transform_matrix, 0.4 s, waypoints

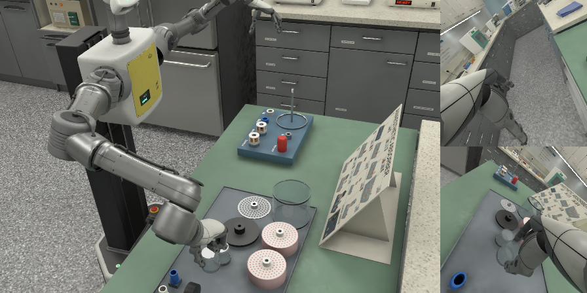R 567 -595 93, 0 0 -100, 40 92 0, 26, tips 14 21 134, 16 79 135, 7 47 73, -11 44 64. L 443 538 275, -1 0 -100, -93 -36 1, 104, tips 9 10 133, 25 -112 135, 7 -113 135, -11 -113 131. Base. Camera 888 -1304 954, -29 77 -56, 95 31 -7
right matrix: -0.917 0.398 0.004 0.567 0.398 0.917 0.001 -0.595 -0.003 0.003 -1.000 0.093; gripper: 0.026; thumb: 0.014 0.021 0.134; index: 0.016 0.079 0.135; middle: 0.007 0.047 0.073; ring: -0.011 0.044 0.064
left matrix: 0.361 -0.933 -0.005 0.443 -0.933 -0.361 -0.004 0.538 0.001 0.006 -1.000 0.275; gripper: 0.104; thumb: 0.009 0.010 0.133; index: 0.025 -0.112 0.135; middle: 0.007 -0.113 0.135; ring: -0.011 -0.113 0.131
base: 0.000 0.000 0.000

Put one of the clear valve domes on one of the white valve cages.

right matrix: -0.994 0.113 -0.005 0.567 0.113 0.994 0.001 -0.532 0.005 0.000 -1.000 0.153; gripper: 0.012; thumb: 0.014 0.032 0.132; index: 0.017 0.067 0.133; middle: 0.007 0.047 0.069; ring: -0.011 0.046 0.060
left matrix: 0.361 -0.933 -0.005 0.443 -0.933 -0.361 -0.005 0.539 0.003 0.007 -1.000 0.275
base: 0.000 0.001 0.000
